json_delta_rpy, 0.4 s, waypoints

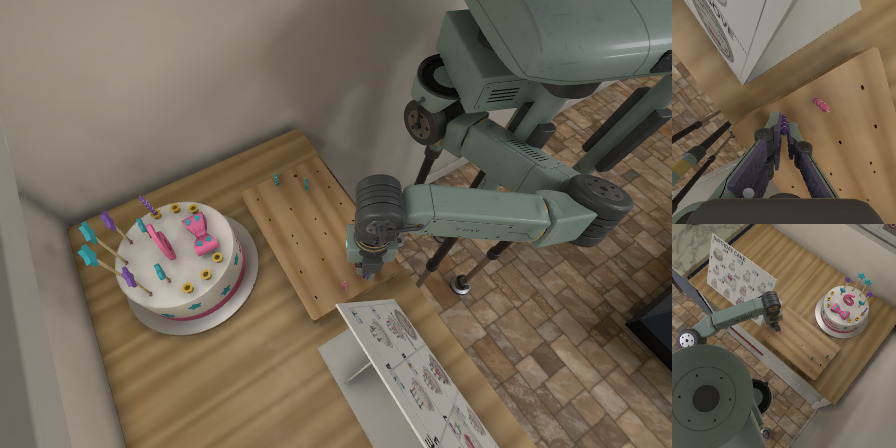R 446 304 931, 0 0 -100, 99 -14 0, 7. Base. Camera 553 539 1591, -9 -46 -88, -99 16 1

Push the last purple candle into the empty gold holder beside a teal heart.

{"arm": {"position": {"x": 9.2, "y": 0.4, "z": 67.3}, "grip": 0.00}, "base": {"forward": 0.1, "left": 0.0, "turn_left": 0.0}}
